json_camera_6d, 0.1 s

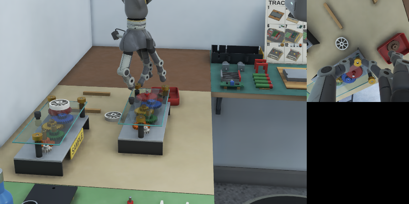R -55 -67 1466, -1 93 38, 67 -27 69, 20, tips 0 -23 176, 30 95 176, 0 20 178, -30 95 176. Base. Camera 603, 1 -93 -37
{"arm": {"position": [-0.055, -0.067, 1.466], "rotation": [-0.738, -0.266, 0.621, 0.675, -0.272, 0.686], "gripper": 0.020, "thumb": [0.000, -0.023, 0.176], "index": [0.030, 0.095, 0.176], "middle": [0.000, 0.020, 0.178], "ring": [-0.030, 0.095, 0.176]}, "base": [0.000, 0.000, 0.000]}

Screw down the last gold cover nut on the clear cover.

{"arm": {"position": [-0.053, -0.065, 1.464], "rotation": [-0.740, -0.255, 0.622, 0.672, -0.275, 0.687], "gripper": 0.004, "thumb": [0.000, -0.015, 0.173], "index": [0.030, 0.095, 0.176], "middle": [0.000, 0.008, 0.174], "ring": [-0.030, 0.096, 0.176]}, "base": [0.000, 0.000, 0.000]}
